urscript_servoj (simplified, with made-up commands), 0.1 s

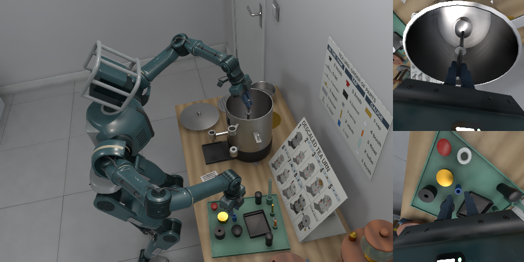R joints 109 50 -124 92 -78 70 -104, 496 -300 81, 0 0 -100, 63 78 0, 27. L joints 118 29 -106 79 106 -70 19, 590 113 285, 35 -20 -91, 49 87 0, 11. Torso joints 332. Base. Camera 518 -1146 1432, -10 69 -71, 99 2 -11
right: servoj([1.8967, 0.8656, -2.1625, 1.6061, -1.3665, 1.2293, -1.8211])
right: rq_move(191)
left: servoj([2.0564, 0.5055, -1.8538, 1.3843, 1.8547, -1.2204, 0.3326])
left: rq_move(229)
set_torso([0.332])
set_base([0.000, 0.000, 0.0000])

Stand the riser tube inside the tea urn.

left: servoj([2.0549, 0.5064, -1.8545, 1.3863, 1.8531, -1.2181, 0.3336])
left: rq_move(254)
